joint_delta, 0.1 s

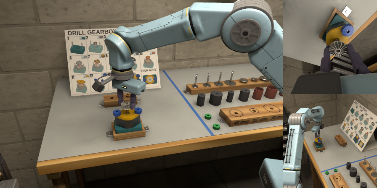R joints 5 43 -11 70 -12 80 73, 671 -105 123, 2 4 -100, -92 38 0, 37. Torso joints 472. Base. Camera 505 486 506, 15 -85 -50, -98 -18 1

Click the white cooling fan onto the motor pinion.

R500502500503503493502463 B500500500
